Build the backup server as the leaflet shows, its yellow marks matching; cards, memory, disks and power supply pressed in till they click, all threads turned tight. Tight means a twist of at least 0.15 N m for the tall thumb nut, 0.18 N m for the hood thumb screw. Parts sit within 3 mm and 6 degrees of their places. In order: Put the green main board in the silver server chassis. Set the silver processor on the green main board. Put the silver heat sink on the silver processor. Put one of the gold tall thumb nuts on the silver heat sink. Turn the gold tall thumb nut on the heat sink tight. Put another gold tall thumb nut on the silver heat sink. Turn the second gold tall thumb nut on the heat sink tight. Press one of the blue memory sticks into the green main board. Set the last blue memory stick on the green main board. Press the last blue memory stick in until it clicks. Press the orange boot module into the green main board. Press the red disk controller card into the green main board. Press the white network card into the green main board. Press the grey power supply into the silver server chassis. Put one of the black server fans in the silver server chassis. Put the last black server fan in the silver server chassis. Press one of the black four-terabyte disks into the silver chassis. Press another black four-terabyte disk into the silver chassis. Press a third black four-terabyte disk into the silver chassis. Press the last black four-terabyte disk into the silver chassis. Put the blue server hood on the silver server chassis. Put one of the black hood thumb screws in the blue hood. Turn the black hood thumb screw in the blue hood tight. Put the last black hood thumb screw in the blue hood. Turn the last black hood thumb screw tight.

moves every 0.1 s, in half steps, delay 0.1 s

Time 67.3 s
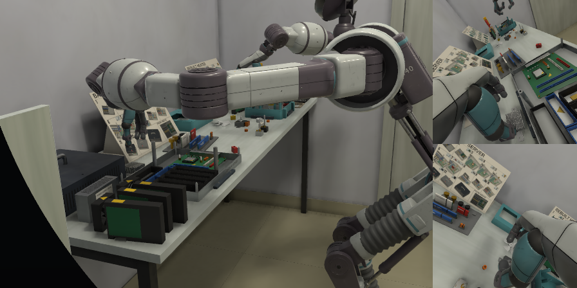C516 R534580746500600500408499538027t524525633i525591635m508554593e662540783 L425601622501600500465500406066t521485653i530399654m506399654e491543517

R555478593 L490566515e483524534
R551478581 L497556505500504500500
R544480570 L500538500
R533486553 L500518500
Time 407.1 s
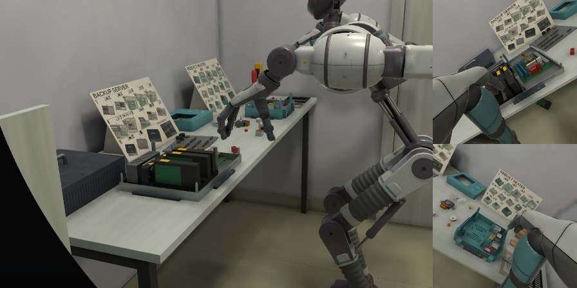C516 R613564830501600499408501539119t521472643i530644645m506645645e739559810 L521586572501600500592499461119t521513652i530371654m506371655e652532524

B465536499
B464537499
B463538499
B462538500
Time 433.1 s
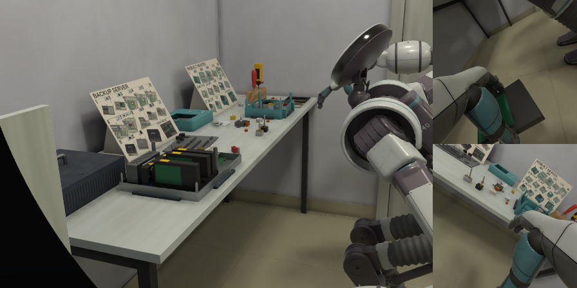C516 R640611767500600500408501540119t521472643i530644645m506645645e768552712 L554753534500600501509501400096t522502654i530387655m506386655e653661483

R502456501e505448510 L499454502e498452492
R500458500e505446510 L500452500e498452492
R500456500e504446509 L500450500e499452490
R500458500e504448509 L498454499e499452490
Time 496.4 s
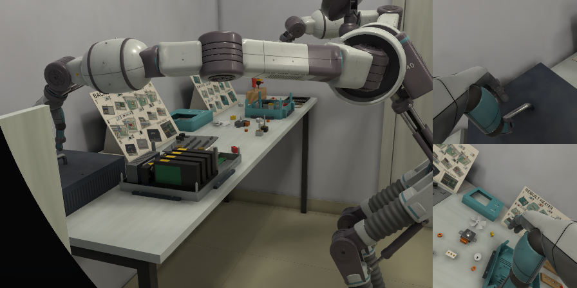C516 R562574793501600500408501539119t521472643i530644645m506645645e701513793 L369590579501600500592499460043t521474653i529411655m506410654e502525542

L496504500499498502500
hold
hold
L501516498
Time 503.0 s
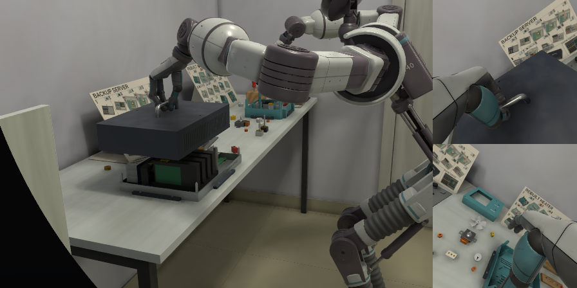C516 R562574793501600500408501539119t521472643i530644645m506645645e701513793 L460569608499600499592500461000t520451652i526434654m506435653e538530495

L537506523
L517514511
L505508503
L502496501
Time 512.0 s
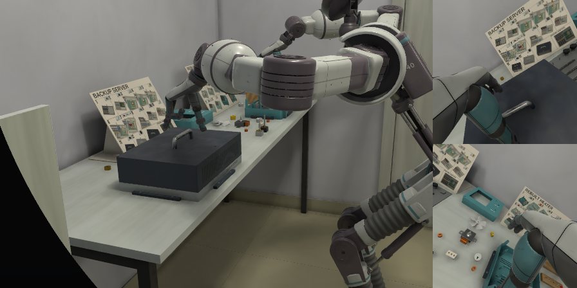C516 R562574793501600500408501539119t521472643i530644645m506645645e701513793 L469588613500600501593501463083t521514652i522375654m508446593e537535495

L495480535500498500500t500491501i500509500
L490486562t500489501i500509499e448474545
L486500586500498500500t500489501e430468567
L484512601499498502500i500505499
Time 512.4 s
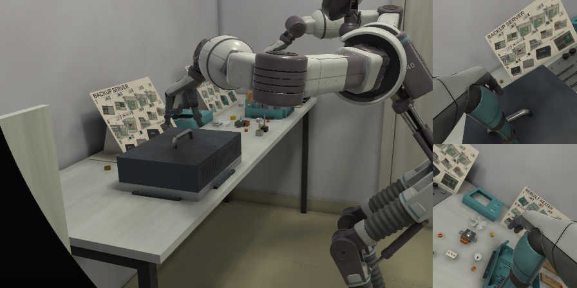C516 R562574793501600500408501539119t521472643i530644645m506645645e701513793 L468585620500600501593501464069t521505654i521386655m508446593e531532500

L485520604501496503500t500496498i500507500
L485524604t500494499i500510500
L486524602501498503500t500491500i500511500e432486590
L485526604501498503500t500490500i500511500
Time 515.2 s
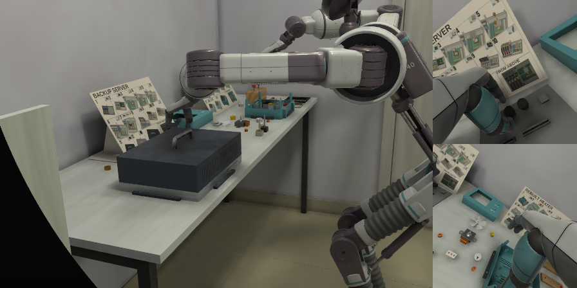C516 R562574793501600500408501539119t521472643i530644645m506645645e701513793 L456620706495600501596505472022t521471653i523413654m509446593e490538585

L500512500
L500504500
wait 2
Lt500497500i500502500
Lt500496500i500504500
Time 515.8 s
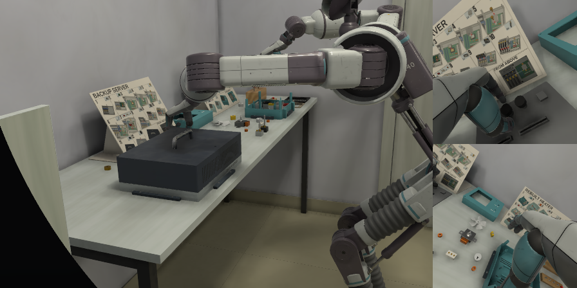C516 R562574793501600500408501539119t521472643i530644645m506645645e701513793 L456623706495600501596505472022t521471653i523413654m509446593e490541585

Lt500496500
Lt500496500i500504500
Li500504500
Lt500497500
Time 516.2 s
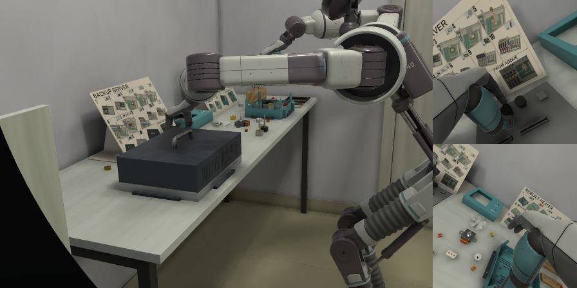C516 R562574793501600500408501539119t521472643i530644645m506645645e701513793 L456623706495600501596505472015t522466653i523417654m509446593e490541585

Lt500497500i501504500
Lt500497500i501504500
Lt500501500i499500500
Lt500497499i500503499m500500499
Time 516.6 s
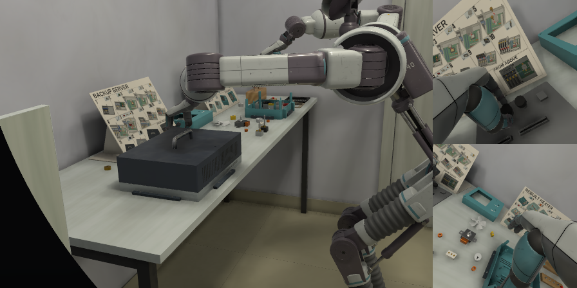C516 R562574793501600500408501539119t521472643i530644645m506645645e701513793 L456623706495600501596505472011t522465653i524420655m509446593e490541585

Lt501492498i501507498m500501496
Lt501490498i502509498
Li501508498m500500496
Lt500491498i501509498m500500496
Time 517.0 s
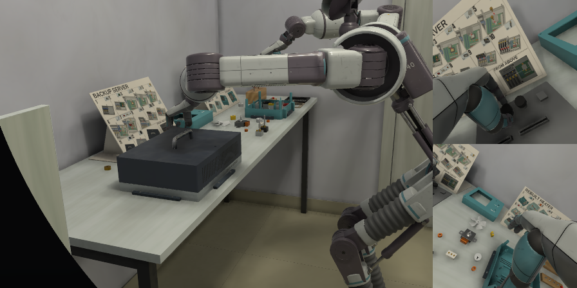C516 R562574793501600500408501539119t521472643i530644645m506645645e701513793 L456623706495600501596505472009t522463653i524421654m509447589e490541585

Lt500491498m500500496
Lm500500496
hold
L500492500m500500496
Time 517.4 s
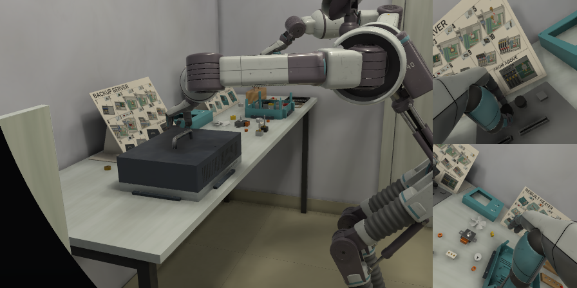C516 R562574793501600500408501539119t521472643i530644645m506645645e701513793 L456623706495600501596505472009t521463653i523421655m509446584e490541585

L500476500
L500454500t501491498m500500496e500472496
L500434500e501460494
L501418498m500499498e503454492
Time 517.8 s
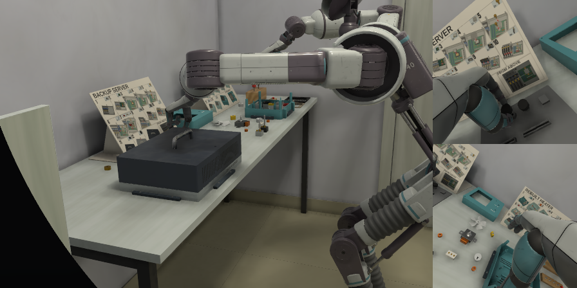C516 R562574793501600500408501539119t521472643i530644645m506645645e701513793 L455616706495600501596505472009t521463653i523421655m509446580e490538584

L500404496e504454486
L497404479500498500500e506454475
L491412454e510452450
L488436424499496497500e512470428
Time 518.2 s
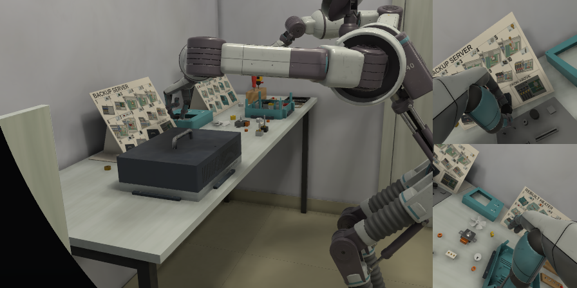C516 R562574794501600499408501539119t521472643i530644645m506645645e701513793 L455597703495600501596506473010t521463653i523421655m509445579e491529581

L485458408499494497500e516484414
L485484396499494497500e520494408
L481494394500494500500e523500406
L481496394500494500500e527502408
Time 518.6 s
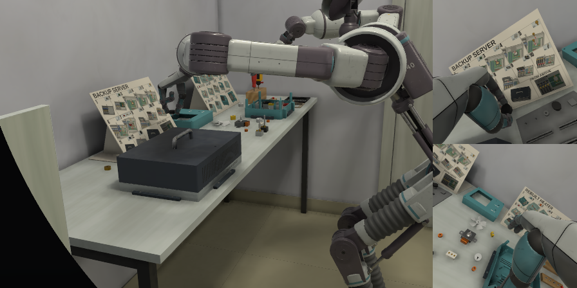C516 R562574793500600499408501539119t521472643i530644645m506645645e701513793 L452590684495600501597505476010t521463653i523421655m509445579e494524564

L483500395498494499500e530502410
L483498395498494499500e534502412
L484502393498494499500e537512410
L483498395498494499500e540512414
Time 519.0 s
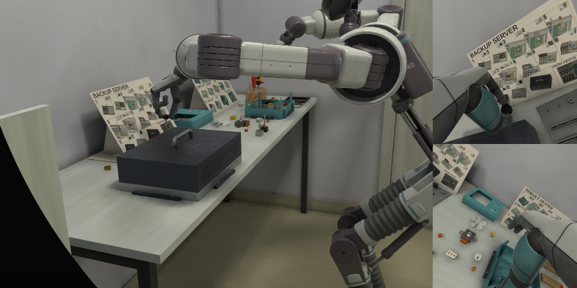C516 R562574793500600499408501539119t521472643i530644645m506645645e701513793 L448590662495600501598505480010t521463653i523421655m509445579e500525545

L481500394499494497500e543508421
L483498395499494497500e547508418
L484500393498494499500e549514422
L483496402t502491498m500499500e548508431
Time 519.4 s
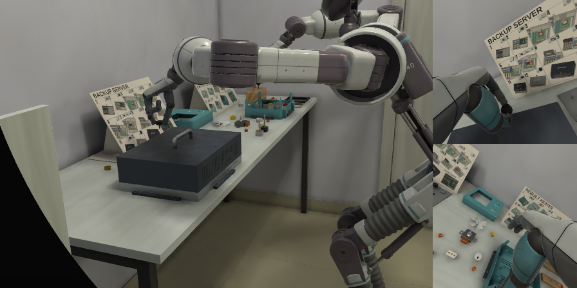C516 R562574793500600499408501539119t521472643i530644645m506645645e701513793 L445589640496600501599504484010t521463653i523421655m509445579e509527527

L488506414498496499500
L491506440500496500500
L495522466
L497524489
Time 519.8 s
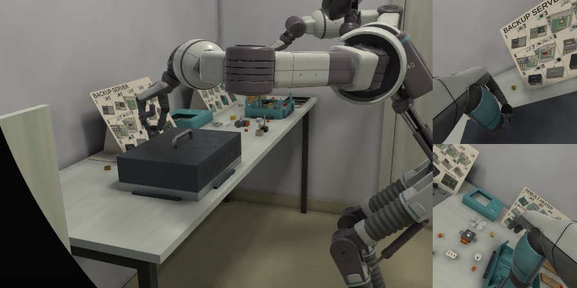C516 R562574793500600500408501539119t521472643i530644645m506645645e701513793 L442590624496600500599504487010t522463653i523421655m509444579e518530514

L498514499
hold
hold
hold
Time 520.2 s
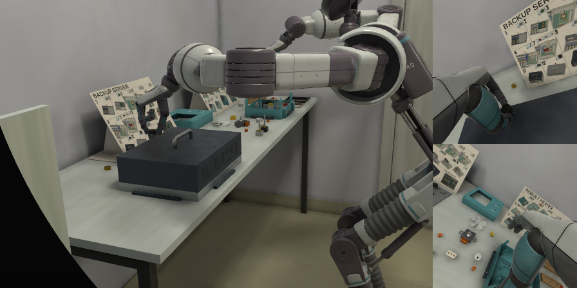C516 R562574793501600500408501539119t521472643i530644645m506645645e701513793 L442593623496600500599504487010t522463653i523421655m509444579e518531513

L500502500
L498506503
L496510502498500499500
L496512502
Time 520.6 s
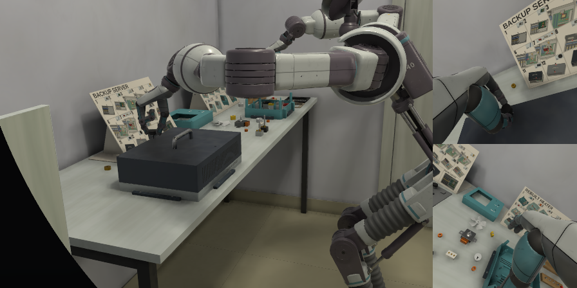C516 R562574793501600500408501539119t521472643i530644645m506645645e701513793 L441594624496600500599504487010t522463653i523421655m509444579e518531514

L499510502
L500508500
L501508498
L501510498
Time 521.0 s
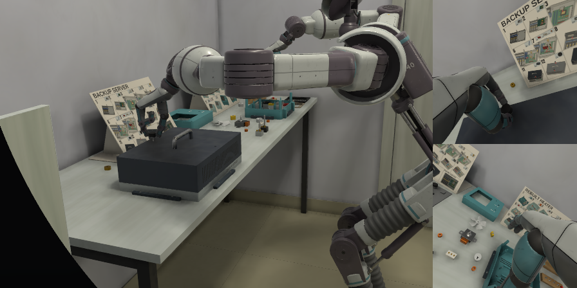C516 R562574793501600500408501539119t521472643i530644645m506645645e701513793 L441596624497600499599503487010t522463653i523421655m509444579e518532514

L500510500
L500508500
L500508500
hold
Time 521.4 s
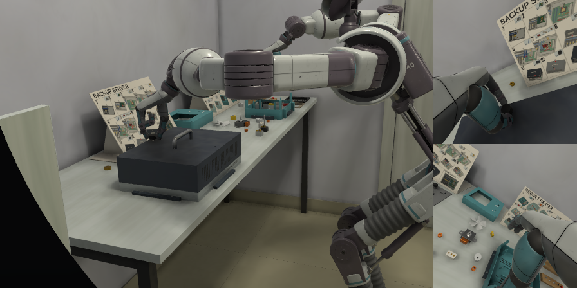C516 R562574793501600500408501539119t521472643i530644645m506645645e701513793 L441598624497600499599503487010t522463653i523421655m509444579e517533514

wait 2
Lt501494499i501506499m500500501
Lt500502500i500498500m500500502
Lt500505500i500495500m500500503
Lm500500504
hold
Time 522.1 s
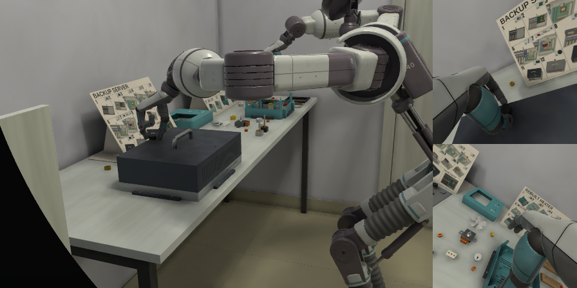C516 R562574793501600500408501539119t521472643i530644645m506645645e701513793 L441598624497600499599503487015t522466653i523417655m509444581e518533514

Lm500500503
hold
Lt500497500i500503500m500500502
Lt501493499i501508499
Lt501488498i501512498
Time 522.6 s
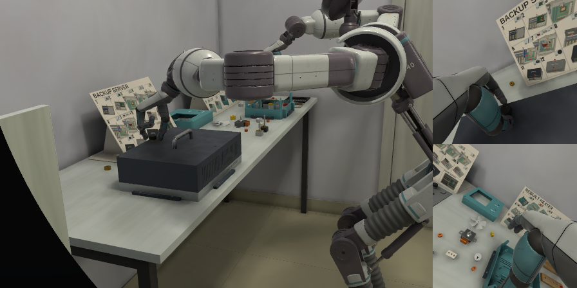C516 R562574793501600500408501539119t521472643i530644645m506645645e701513793 L441598624497600499599503487015t522467653i523417655m509445585e517533514

Lt499489498i502511498m500500501
Lt498491498
Lt497491498i503509498m500500501
Lt495490499i504510498
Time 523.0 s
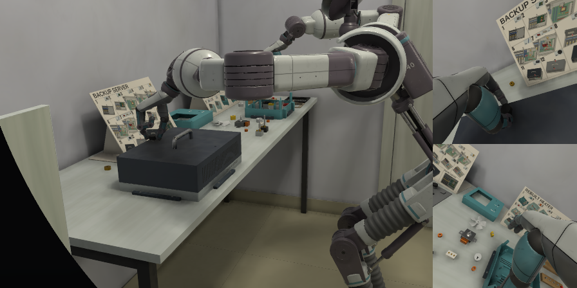C516 R562574793501600500408501539119t521472643i530644645m506645645e701513793 L441598624497600499599503487010t521463653i524420655m509445586e517533514

Lt495489498i506511497
Lt494488498i506511497
Lt495487498i505512497m500500501
Lt497487499i504513498
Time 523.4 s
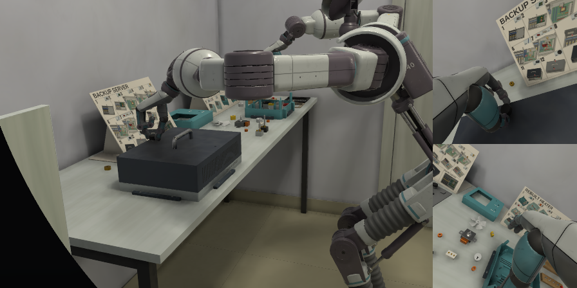C516 R562574793501600500408501539119t521472643i530644645m506645645e701513793 L441598624497600499599503487006t513460653i532423655m509445587e517533514

Lt498487499
Lt496496500i503504500
Lt495499499i503501499
Lt495501499i504499499
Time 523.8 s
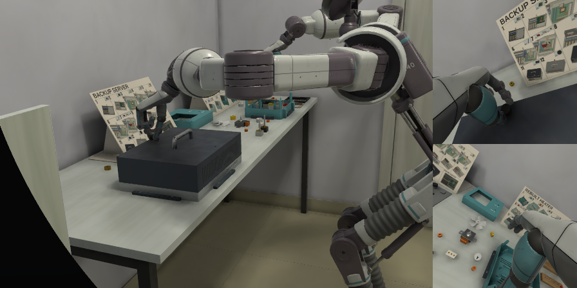C516 R562574793501600500408501539119t521472643i530644645m506645645e701513793 L441598624497600499599503487000t506456653i539427655m509445587e517533514

Lt498504500i501497500
Lt505508500i495493500
Lt513510500i488491500
Lt517508500i484492500
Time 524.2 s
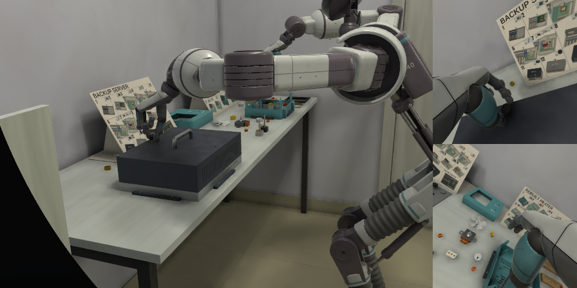C516 R562574793501600500408501539119t521472643i530644645m506645645e701513793 L441598623497600499599503487007t506461653i538422655m509445587e518533514

Lt513504500i488497500
Lt508497499i494504499
Lt503491499i499510499
Lt502489498i501511498
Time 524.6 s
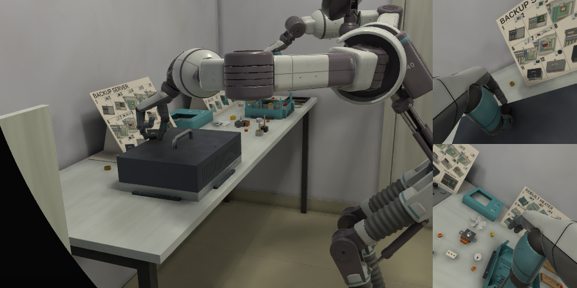C516 R562574793501600500408501539119t521472643i530644645m506645645e701513793 L441598624497600499599503487013t522465653i524419654m509445587e518533514

Lt499491498
Lt498491498i503509498
Lt496491498i504509498
Lt495490499i505510498
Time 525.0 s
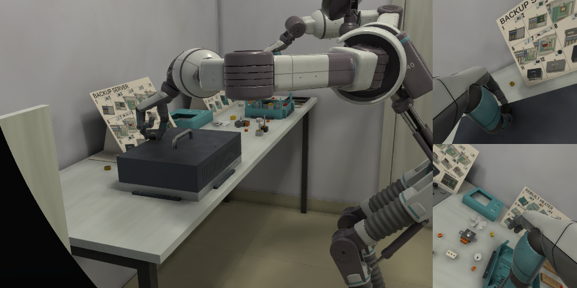C516 R562574793501600500408501539119t521472643i530644645m506645645e701513793 L441598624497600499599503487010t521463653i525421655m509445587e517533514

Lt495489498i506511497
Lt495488498i506512497
Lt496487498i505513497
Lt497487499i502513498
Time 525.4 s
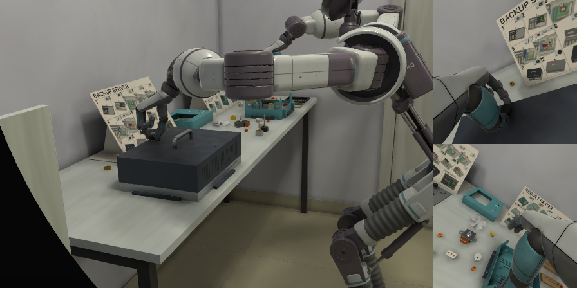C516 R562574793501600500408501539119t521472643i530644645m506645645e701513793 L441598624497600499599503487005t512460653i534423655m509445587e517533514

Lt499487499i500512498
Lt496498500i503502500
Lt495501500i504499499
Lt496503500i503497500
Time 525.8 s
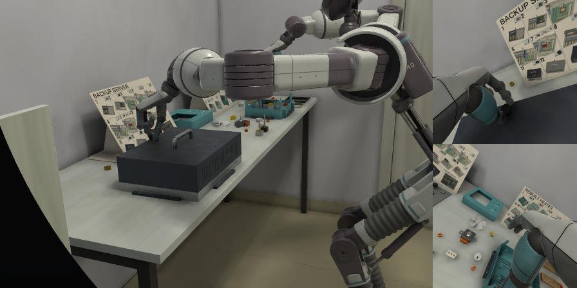C516 R562574793501600500408501539119t521472643i530644645m506645645e701513793 L441598624497600499599503487000t505456653i540428655m509445587e517533514

Lt502506500i498494500
Lt510509500i490491500
Lt517509500i485491500
Lt515506500i486495500
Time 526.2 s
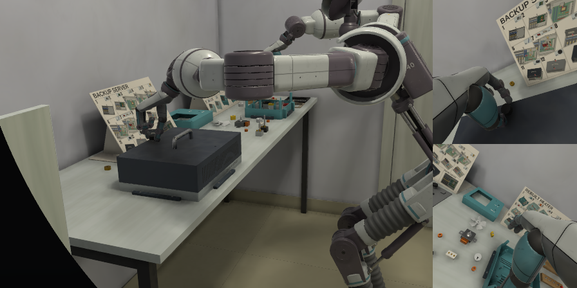C516 R562574793501600500408501539119t521472643i530644645m506645645e701513793 L441598623497600499599503487010t510463653i535420655m509445587e518533514

Lt510500499i492501499
Lt504493499i497508499
Lt502489498i500511498
Lt499490498i501510498
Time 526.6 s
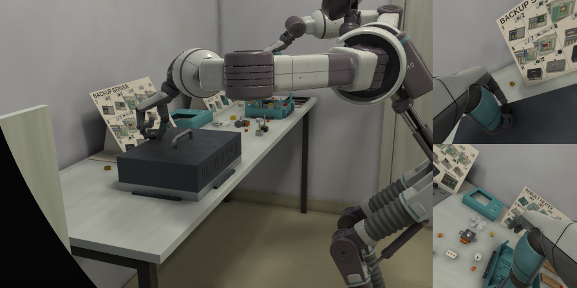C516 R562574793501600500408501539119t521472643i530644645m506645645e701513793 L441598624497600499599503487011t522464653i524420654m509445587e517533514

Lt498491498i502509498
Lt497491498i503510498
Lt496490498i505510498
Lt495489498i506511497
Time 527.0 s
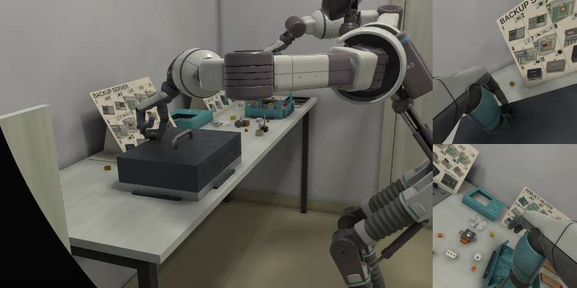C516 R562574793501600500408501539119t521472643i530644645m506645645e701513793 L441598624497600499599503487010t520463653i525421655m509445587e517533514

Lt494488498i506512497
Lt495487499i505512498
Lt497487499i504513498
Lt499487499
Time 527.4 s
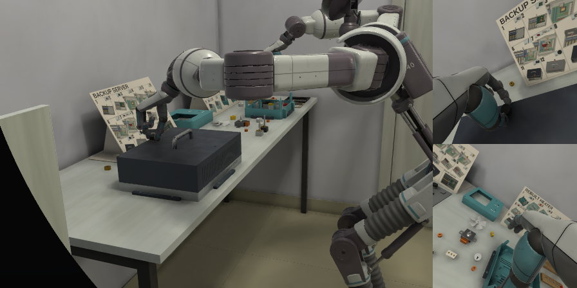C516 R562574793501600500408501539119t521472643i530644645m506645645e701513793 L441598624497600499599503487004t510459653i535425655m509445587e517533514

Lt496497499i503503499
Lt495500499i503500499
Lt495502500i504498500
Lt499504500i500496500
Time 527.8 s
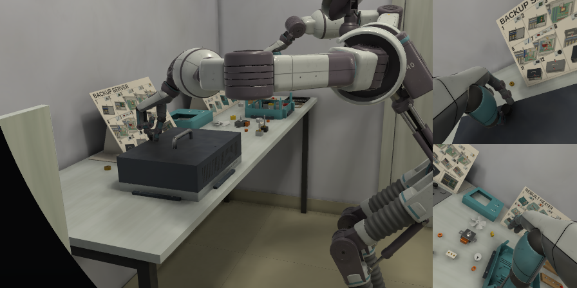C516 R562574793501600500408501539119t521472643i530644645m506645645e701513793 L441598624497600499599503487000t504456653i540427654m509445587e517533514

Lt507508500i493492500
Lt515509500i486491500
Lt517508500i485493500
Lt512503500i489499500
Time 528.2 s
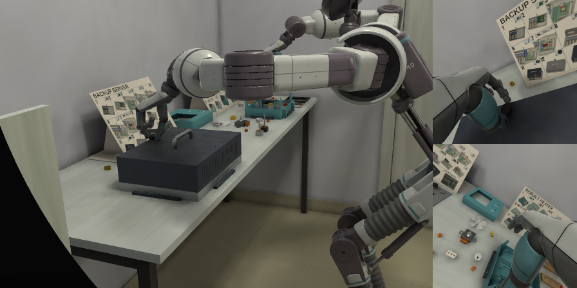C516 R562574793501600500408501539119t521472643i530644645m506645645e701513793 L441598623497600499599503487013t513465653i531418655m509445587e518533514

Lt506496499i495505499
Lt502490498i499510498
Lt501489498i501511498
Lt499491498
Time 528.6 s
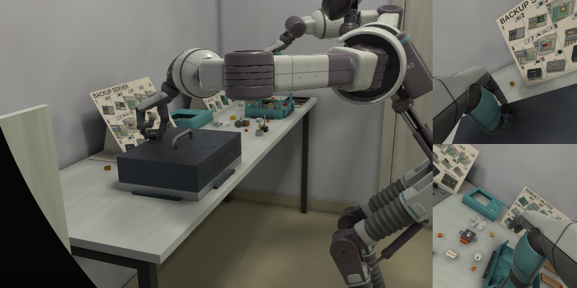C516 R562574793501600500408501539119t521472643i530644645m506645645e701513793 L441598624497600499599503487010t522463653i523420654m509445587e517533514

Lt497491498i503509498
Lt496490499i505510498
Lt495489499i506510498
Lt495488499i506511498
Lt495487498i505512497
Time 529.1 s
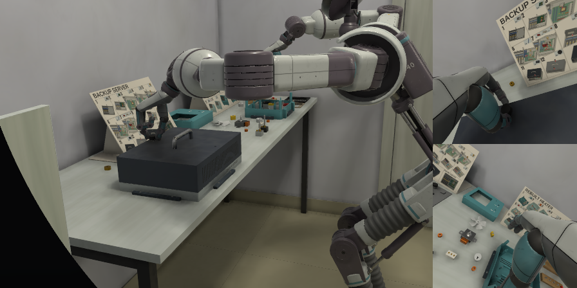C516 R562574793501600500408501539119t521472643i530644645m506645645e701513793 L441598624497600499599503487009t517462653i528421655m509445587e517533514

Lt496487498i504513497
Lt498487498i503513497
hold
Lt496499500i503501500
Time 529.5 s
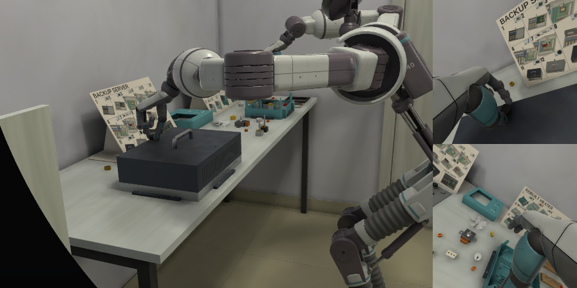C516 R562574793501600500408501539119t521472643i530644645m506645645e701513793 L441598624497600499599503487001t508457653i537426655m509445587e517533514

Lt495502500i504498500
Lt497504500i502497500
Lt503507500i496493500
Lt512509500i489491500
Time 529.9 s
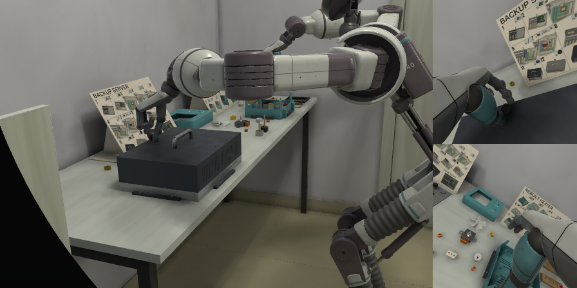C516 R562574793501600500408501539119t521472643i530644645m506645645e701513793 L441598623497600499599503487002t503457653i542426655m509445587e517533514

Lt517509500i485492500
Lt514505500i487497500
Lt508498499i493503499
Lt504492499i498509499
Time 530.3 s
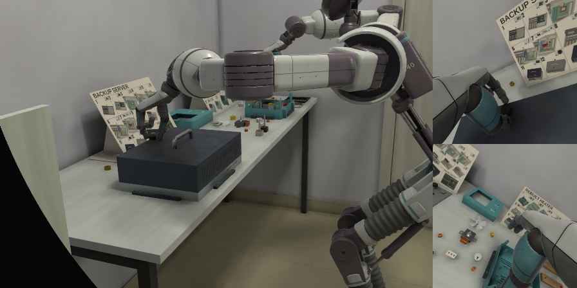C516 R562574793501600500408501539119t521472643i530644645m506645645e701513793 L441598624497600499599503487016t519467653i526417655m509445587e518533514

Lt501489498i500511498
Lt499491498i501510498
Lt498491498i502509498
Lt497491498i504509498
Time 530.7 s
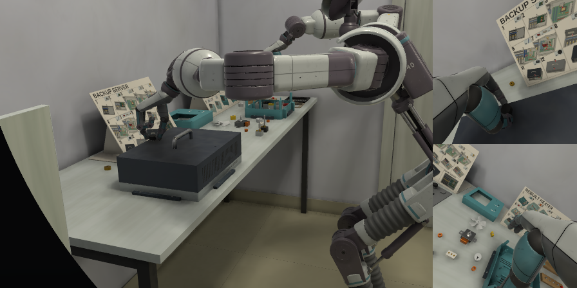C516 R562574793501600500408501539119t521472643i530644645m506645645e701513793 L441598624497600499599503487010t522463653i523421655m509445587e517533514

Lt495490499i505510498
Lt494489498i506511497
Lt495488498i506512497
Lt496487498i505512497
